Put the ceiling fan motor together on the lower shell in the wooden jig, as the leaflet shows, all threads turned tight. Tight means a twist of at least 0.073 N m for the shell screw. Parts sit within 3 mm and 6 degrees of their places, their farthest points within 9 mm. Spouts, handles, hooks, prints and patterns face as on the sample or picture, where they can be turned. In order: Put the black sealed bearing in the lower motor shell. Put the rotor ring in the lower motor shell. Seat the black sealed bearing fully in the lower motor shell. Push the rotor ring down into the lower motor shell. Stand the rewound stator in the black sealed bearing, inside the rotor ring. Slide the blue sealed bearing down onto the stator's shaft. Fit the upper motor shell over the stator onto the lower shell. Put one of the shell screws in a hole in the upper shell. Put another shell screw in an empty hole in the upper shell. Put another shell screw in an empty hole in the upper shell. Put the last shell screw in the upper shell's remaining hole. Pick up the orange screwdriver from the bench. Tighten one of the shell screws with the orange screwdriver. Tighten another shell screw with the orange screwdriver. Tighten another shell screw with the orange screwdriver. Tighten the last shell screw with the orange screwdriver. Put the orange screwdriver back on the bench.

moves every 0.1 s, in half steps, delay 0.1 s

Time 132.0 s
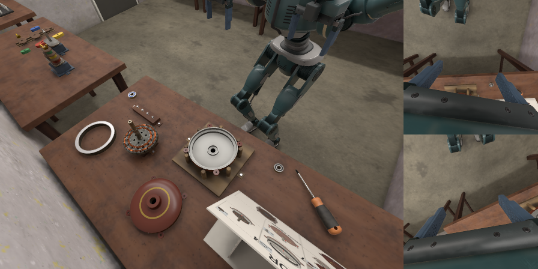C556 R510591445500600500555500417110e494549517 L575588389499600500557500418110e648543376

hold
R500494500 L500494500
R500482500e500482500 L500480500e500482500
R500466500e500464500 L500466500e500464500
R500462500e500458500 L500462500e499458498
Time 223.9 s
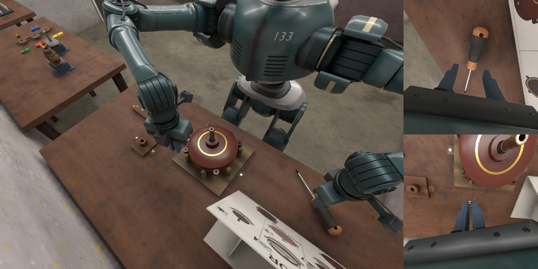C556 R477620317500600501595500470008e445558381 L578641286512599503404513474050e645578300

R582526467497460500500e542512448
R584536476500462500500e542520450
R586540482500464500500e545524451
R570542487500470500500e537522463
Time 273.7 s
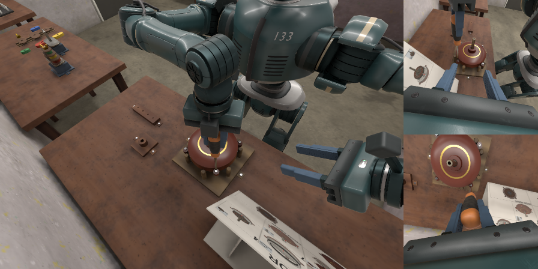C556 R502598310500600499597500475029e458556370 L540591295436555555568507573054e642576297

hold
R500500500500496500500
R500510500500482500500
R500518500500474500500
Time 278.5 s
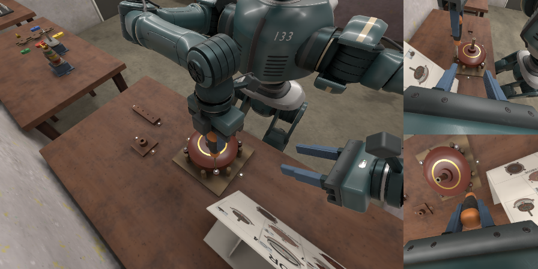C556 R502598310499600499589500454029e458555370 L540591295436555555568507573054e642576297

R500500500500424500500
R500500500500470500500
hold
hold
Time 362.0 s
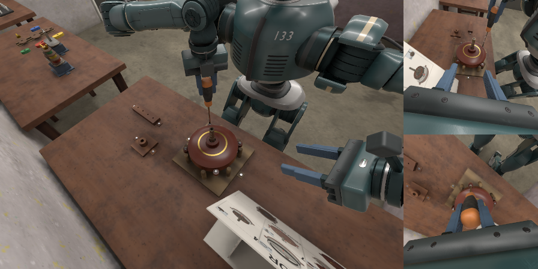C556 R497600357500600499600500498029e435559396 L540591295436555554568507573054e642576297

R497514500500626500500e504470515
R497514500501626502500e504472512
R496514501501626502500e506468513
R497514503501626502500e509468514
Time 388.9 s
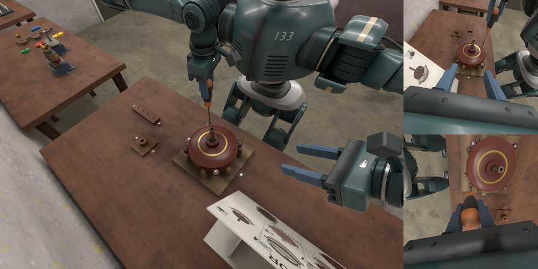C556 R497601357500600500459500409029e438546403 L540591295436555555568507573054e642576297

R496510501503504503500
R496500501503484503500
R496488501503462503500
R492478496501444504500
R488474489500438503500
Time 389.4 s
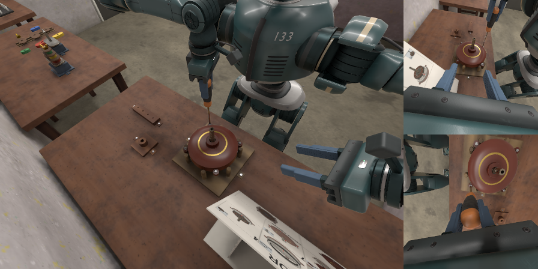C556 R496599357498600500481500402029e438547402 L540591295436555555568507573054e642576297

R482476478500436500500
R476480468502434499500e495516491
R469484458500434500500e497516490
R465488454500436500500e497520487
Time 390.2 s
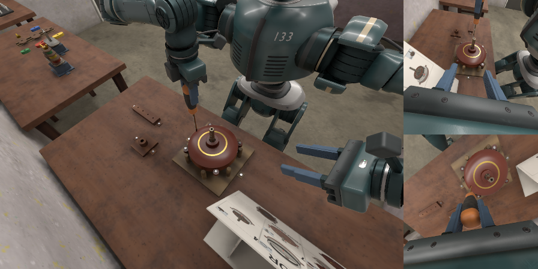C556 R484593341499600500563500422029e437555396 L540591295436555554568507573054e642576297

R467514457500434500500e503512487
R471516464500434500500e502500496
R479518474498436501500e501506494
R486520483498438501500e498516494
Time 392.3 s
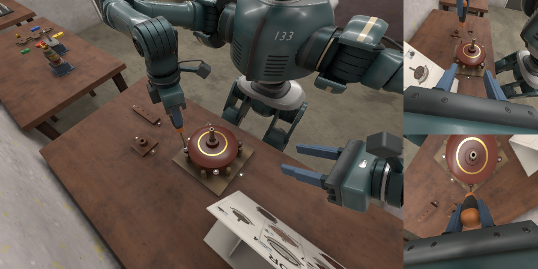C556 R476599332499600499502499400029e437554395 L540591295436555554568507573054e642576297

R498508501503628500500
R500508503503626500500
R498508504503626500500
R498508504503626500500
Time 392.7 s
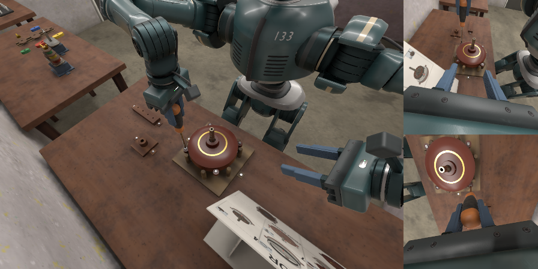C556 R476599332500600499424499435029e439549396 L540591295436555555568507573054e642576297

R500506503503626500500e513472503
R500506503504626502500
R500506503504624499500
R500506503504624499500e515474503
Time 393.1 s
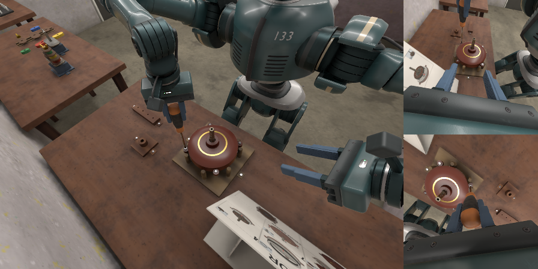C556 R477599332500600500400500507029e441544397 L540591295436555555568507573054e642576297

R500506503504626499500
R501504502503626500500
R501504502503624500500
R501504502502628499500e519466505
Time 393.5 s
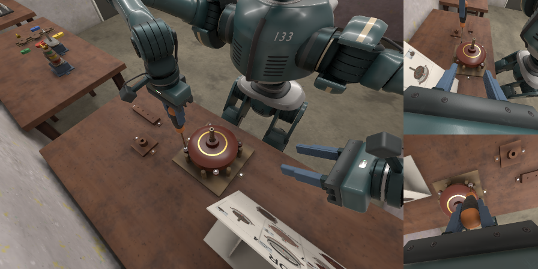C556 R477600332501600500451501587029e444539399 L540591295436555555568507573054e642576297

R500504500502626499500
R500504500502618499500
R500504500502576499500
R498504501502530499500
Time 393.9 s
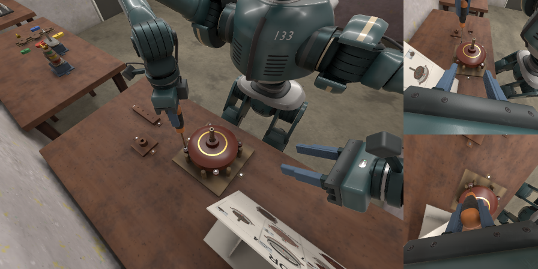C556 R477600332501600500514500599029e448533400 L540591295436555555568507573054e642576297

hold
hold
R501496502502476499500
R501488502502450499500
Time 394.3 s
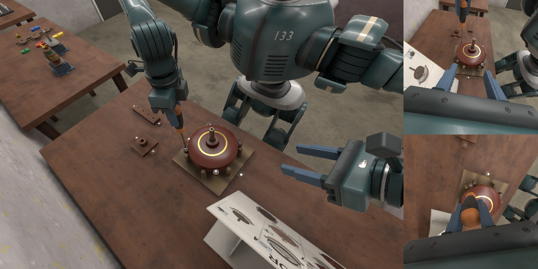C556 R477600332501600500511500599029e447533400 L540591295436555555568507573054e642576297

R501488502502416499500
R501494502500390500500e487522493
R500500500500378500500
R500500500501374502500
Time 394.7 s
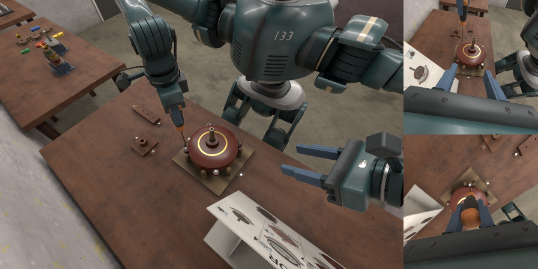C556 R477598332501600501443500582029e444537399 L540591295436555555568507573054e642576297

R498498501500374500500
R500500503500376500500
R498500501500376500500e488524494
R500500500500376500500
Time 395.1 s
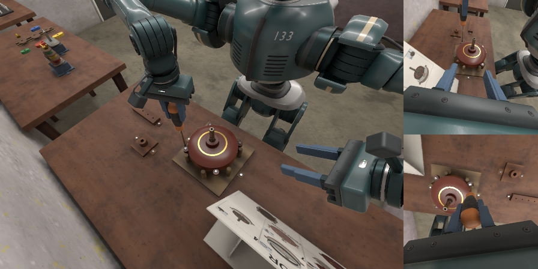C556 R476598332500600501400500508029e441544397 L540591295436555554568507573054e642576297

R500500500500374500500
R500500500500374500500
R499500498500376500500e493522495
R499500498501374502500
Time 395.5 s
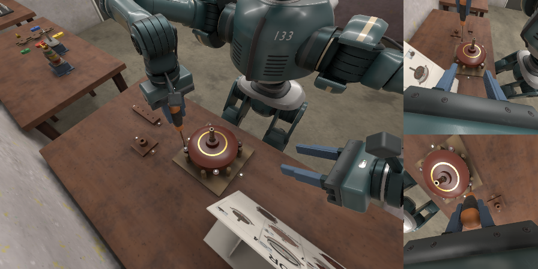C556 R476598332499600500440499420029e439549396 L540591295436555555568507573054e642576297

R500500500501374502500
R500500500502372499500
R500500500502374499500e493520495
R500500497500376500500
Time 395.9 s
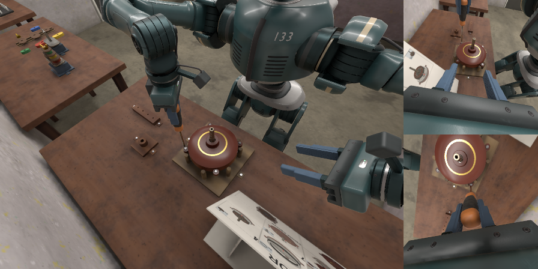C556 R476598332499600500514500401029e438554395 L540591295436555554568507573054e642576297

R502500499500374500500
R500500500500374500500
R500500500500374500500e498516494
R502500499500382500500
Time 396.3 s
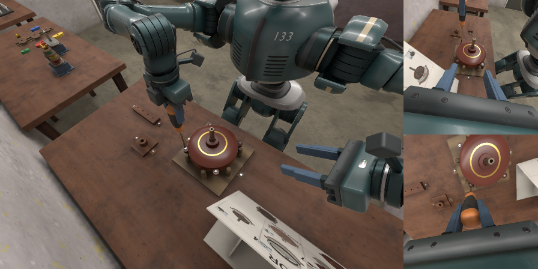C556 R476598332500600498586499450029e436558394 L540591295436555555568507573054e642576297

R502500499500424500500
R500500500500468500500
hold
hold
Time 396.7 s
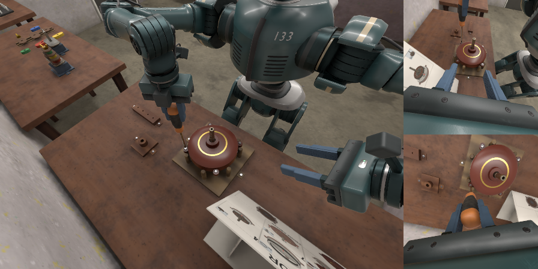C556 R476598332500600498598499482029e436560393 L540591295436555555568507573054e642576297

R500508500500482500500
R500514500501474502500
R500512500501520502500
R498506501500582500500
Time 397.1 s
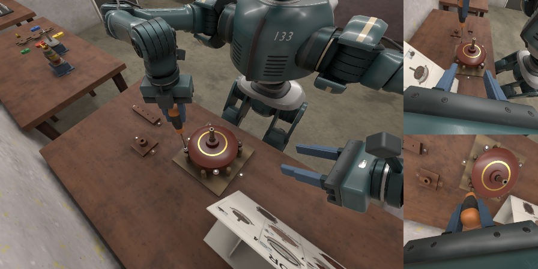C556 R476600331500600499599500485029e436561393 L540591295436555555568507573054e642576297

R498506501500616500500e502482506
R498506501500624500500
R498506501501626502500
R497506503501626502500
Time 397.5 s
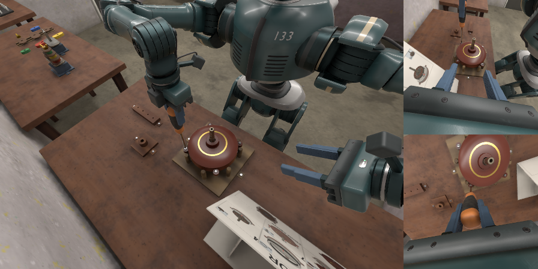C556 R476600332499600499554499416029e437557394 L540591295436555555568507573054e642576297

R497506503501626502500e507476505
R497506503501626502500
R497506503501626502500
R497506503503626500500
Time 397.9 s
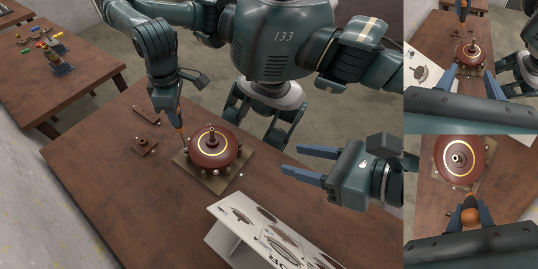C556 R476600332499600499470499405029e438553395 L540591295436555555568507573054e642576297

R497506503503628500500e510474502
R498506504504626502500
R500506503504628502500
R500504503504626502500
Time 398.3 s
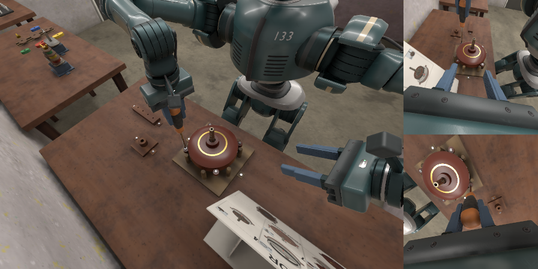C556 R476600332500600500407500464029e439548397 L540591295436555555568507573054e642576297

R500504503503626500500e514472501
R500504503503624500500
R500504503503624500500
R501504502504624499500e518470503
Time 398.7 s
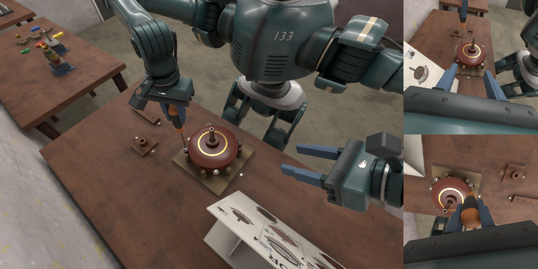C556 R476600332501600500413501549029e441543398 L540591295436555555568507573054e642576297

R500504500504624499500
R501504502503626500500
R500504500502624499500
R498502501502612499500
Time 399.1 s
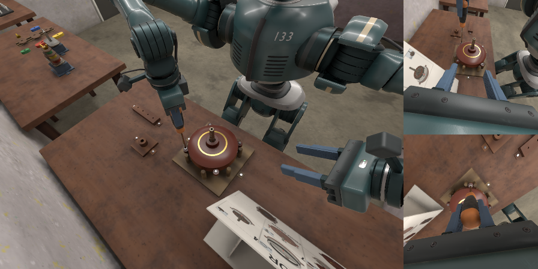C556 R477600332501600500484501599029e445537399 L540591295436555555568507573054e642576297

R500496500502550499500
R501488502502482499500
R501486502503422500500e492510496
R498492501500392500500e488520494
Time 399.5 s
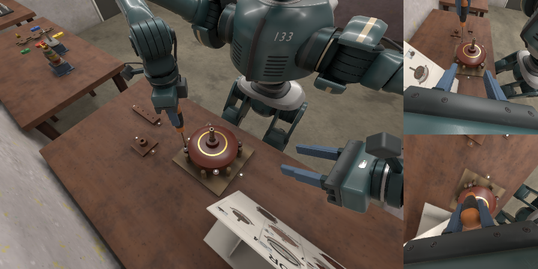C556 R477598332502600501484499599029e445536399 L540591295436555555568507573054e642576297

R500500500500376500500e484526493
R500502500500374500500
R501500502500374500500
R500500503500376500500
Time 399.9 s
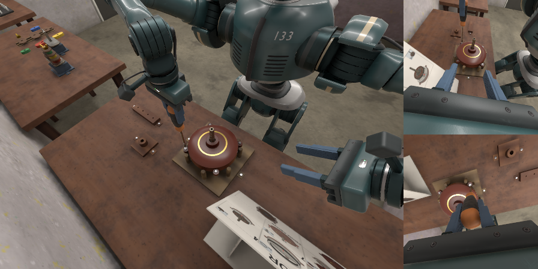C556 R477598332501600502414500550029e442542397 L540591295436555555568507573054e642576297

R498500501500374500500
R500500500500376500500e492522494
R500500500500374500500
R500498500500376500500
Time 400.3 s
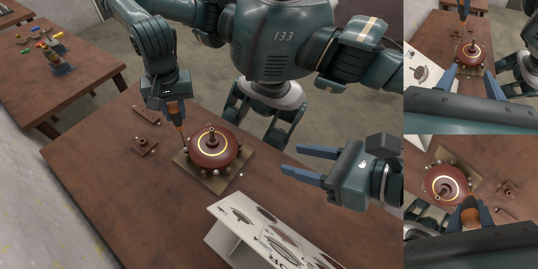C556 R476598332499600501412500453029e440548396 L540591295436555555568507573054e642576297

R499500498500374500500
R499500498500374500500e493520495
R500500500501376502500
R500500500501376502500
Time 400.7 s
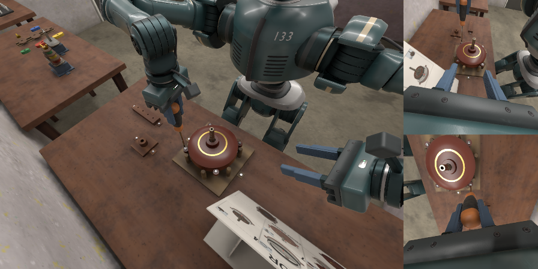C556 R476598332498600500481500402029e438552395 L540591295436555555568507573054e642576297

R499500498502374499500
R499500498502374499500
R502500499500374500500e496516495
R503500500500374500500
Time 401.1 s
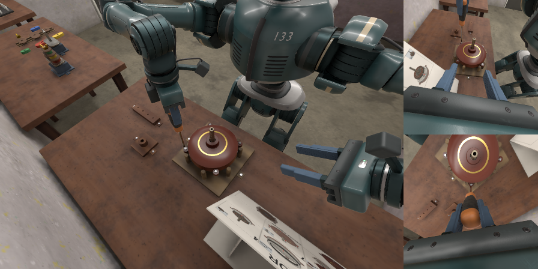C556 R476598332499600499556500417029e437557394 L540591295436555555568507573054e642576297

R502500499500374500500
R500500500500382500500
R500500500500426500500
R502500499500470500500
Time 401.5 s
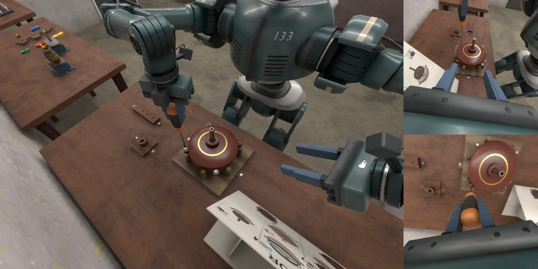C556 R476598332500600498598500479029e436561393 L540591295436555555568507573054e642576297

hold
hold
R500508500500480500500
R500516500500472500500
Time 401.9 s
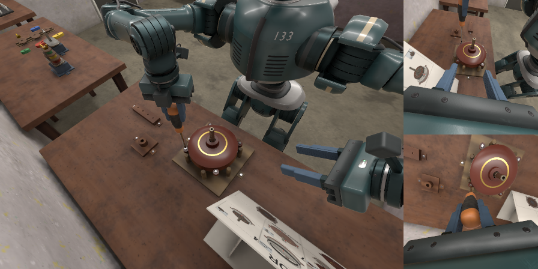C556 R476599331500600498599500490029e436562393 L540591295436555555568507573054e642576297

R498514501500520500500e500498503
R498506501500582500500e502482506
R498506501500618500500
R498506501500626500500
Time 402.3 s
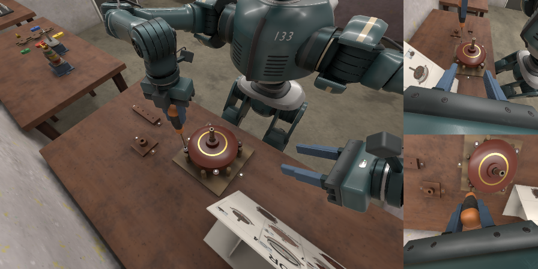C556 R476600332500600498585499448029e436560394 L540591295436555554568507573054e642576297

R498506501501626502500
R498506501501626502500
R497506503501628502500e505478503
R497506503501626502500
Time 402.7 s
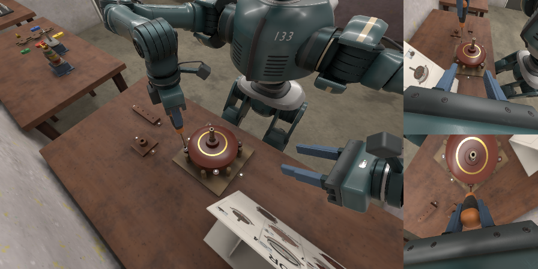C556 R476600332499600499513499401029e437556394 L540591295436555555568507573054e642576297

R497506503501626502500
R497506503503624500500e508478504
R497506503503626500500
R498506504503628500500
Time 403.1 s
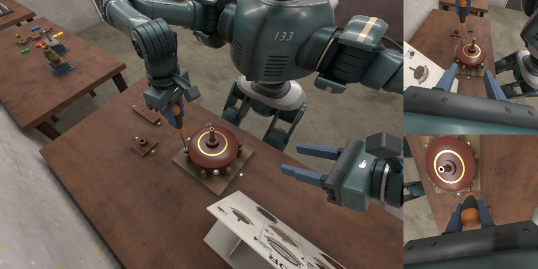C556 R476600332500600500432500427029e438552396 L540591295436555555568507573054e642577297

R500506503504626502500
R500506503504626502500e511472501
R500506503503626500500
R500506503503626500500
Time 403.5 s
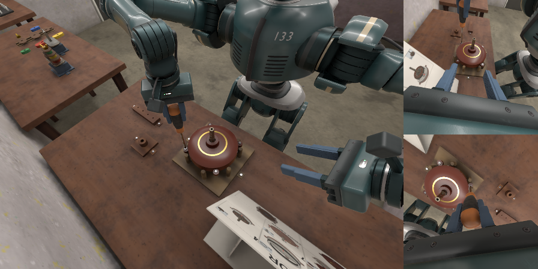C556 R476600332500600500402500518029e440547397 L540591295436555555568507573054e642576297

R500506503503626500500
R501506502504626499500e515472503
R500504500503626500500
R500504500502626499500
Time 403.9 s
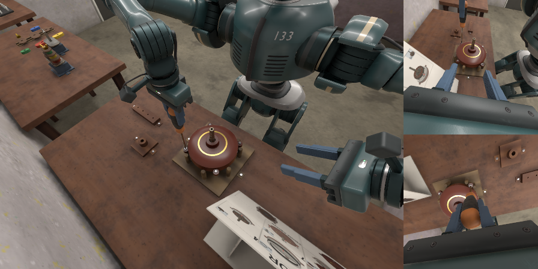C556 R477600331501600500451500587029e442541398 L540591295436555555568507573054e642576297

R498504501502626499500
R498504501502614499500e518470506
R500496500502552499500
R501488502501482502500
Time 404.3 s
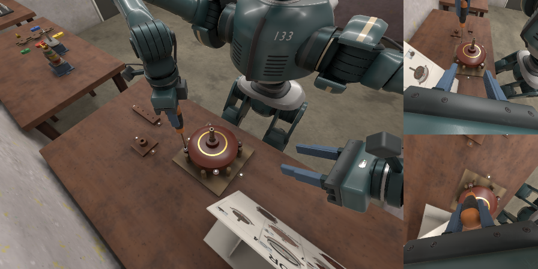C556 R476600332502600500507500600029e445536399 L540591295436555555568507573054e642576297

R501488502501424502500
R501494502500392500500
R500500500502380499500
R498500501502378499500
